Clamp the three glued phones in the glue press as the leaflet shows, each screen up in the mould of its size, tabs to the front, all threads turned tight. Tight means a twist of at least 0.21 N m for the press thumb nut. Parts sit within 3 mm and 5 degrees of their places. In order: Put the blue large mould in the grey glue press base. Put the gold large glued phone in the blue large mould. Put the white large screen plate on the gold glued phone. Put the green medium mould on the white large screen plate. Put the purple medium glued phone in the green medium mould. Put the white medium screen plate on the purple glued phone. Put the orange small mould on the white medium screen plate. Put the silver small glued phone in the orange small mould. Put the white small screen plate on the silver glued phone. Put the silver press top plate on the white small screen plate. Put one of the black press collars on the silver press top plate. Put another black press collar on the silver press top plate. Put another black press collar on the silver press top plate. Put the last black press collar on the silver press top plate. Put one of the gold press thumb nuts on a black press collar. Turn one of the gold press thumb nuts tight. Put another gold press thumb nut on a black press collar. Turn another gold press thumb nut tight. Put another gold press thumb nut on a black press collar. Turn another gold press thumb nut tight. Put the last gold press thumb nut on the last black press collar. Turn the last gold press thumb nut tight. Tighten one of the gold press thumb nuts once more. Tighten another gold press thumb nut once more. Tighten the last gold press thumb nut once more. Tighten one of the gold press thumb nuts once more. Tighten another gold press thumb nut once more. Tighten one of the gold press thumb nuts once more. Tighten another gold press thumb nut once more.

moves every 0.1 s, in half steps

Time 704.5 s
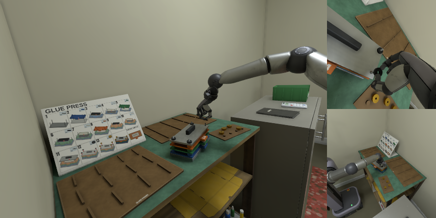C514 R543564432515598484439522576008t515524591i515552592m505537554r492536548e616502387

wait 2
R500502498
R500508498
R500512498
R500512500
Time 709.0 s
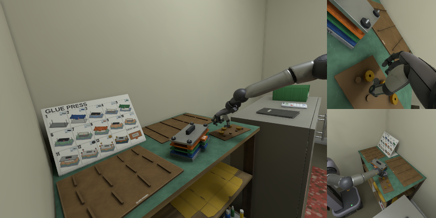C514 R567581443500600500431500572022t514515591i514564592m505537562r492534555e642510388

hold
hold
R501516496e501510504
R499532492
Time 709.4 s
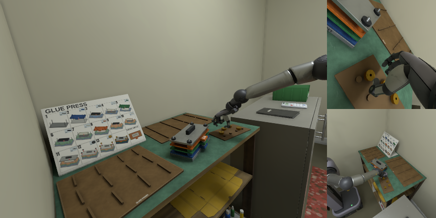C514 R567583442500600500431500572022t514515591i514564592m505537562r492534555e642511389

R499538492
R499532494
R501528494
R501522496
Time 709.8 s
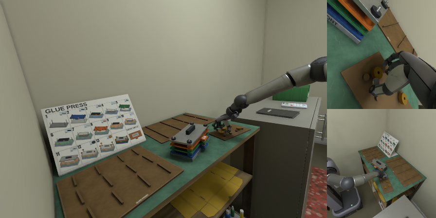C514 R567589442500600500431500572022t514515591i514564592m505537562r492534555e641512390

R498514498
hold
hold
hold
Rt500505500i500496500
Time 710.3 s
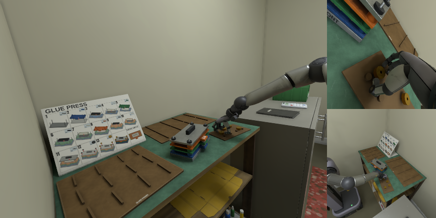C514 R567590442500600500431500572022t514515591i514564592m505537562r492534555e640513390

Ri500495500
Ri500495500
Ri501495500
Rt501502500i501495500
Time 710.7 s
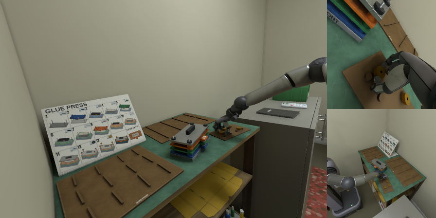C514 R567590442500600500431500572015t514520591i514558592m505537562r492534555e640513390

Ri501495500
Rt500499499i500499499
Rt500502498i500497498m500500498r500500498
R500494498t500504498m500500497
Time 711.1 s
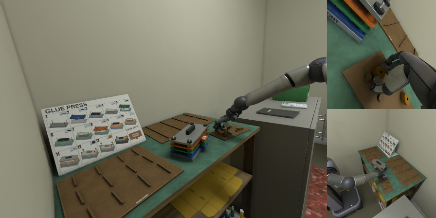C514 R567590442500600500431500572014t514519590i514556591m505537562r492534555e640513390

R497476495500498498500t500505499i501495499r500500497
R489452492500496498500m500500497
R467428480500488500500t500504499r500500498
R445410467500480500500m500500497r500500498
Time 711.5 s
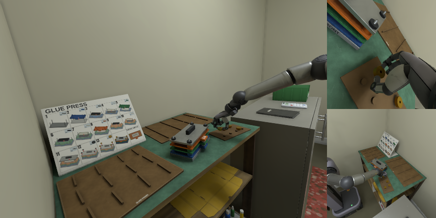C514 R564582440501600500428501569013t514521591i515556592m505537558r492534552e641510389

R431404457500474500500r500500498e483476493
R422406451500472500500e474480497
R409424445500468500500m500500498r500500498e459484501
R399446439500464500500e444490506
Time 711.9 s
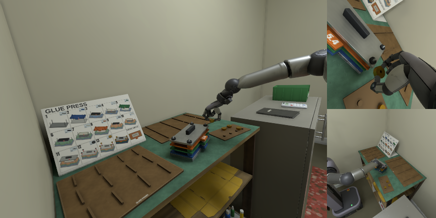C514 R549566431501600500416501555012t514521591i515556592m505537555r492534549e636506388

R390468433500460500500
R387480430500458500500m500501498r500501498
R385488430500458502500
R385494430500458502500
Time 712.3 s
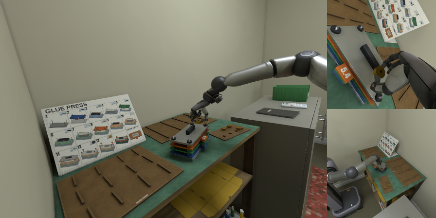C514 R529563419501600500405501532013t514521591i515556592m505538553r492535547e622506389

R385498430500458502500
R385500430500458500500i500494497r500501500e405532499
R389500431500458500500
R396502434500462500500
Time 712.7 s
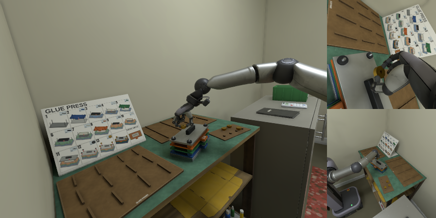C514 R511563409501600500400501509013t514521591i514556592m505538553r492536547e605511389

R414504446500468502500
R438504460500478502500
R466500477500488502500
R486498489
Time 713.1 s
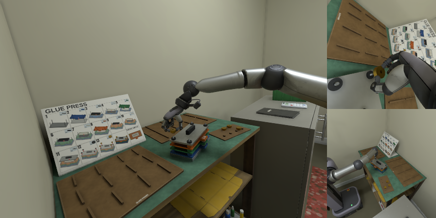C514 R499564401501600500400501493013t514521591i514556592m505538553r492536547e593515386

hold
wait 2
R500502500502500498500
R502508500
R502510500505500497500
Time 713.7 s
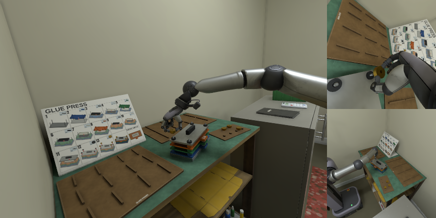C514 R498565401501600500400501493013t514521591i514556592m505538553r492536547e592515386

R500512498
R500512498
R500512498
R500512498
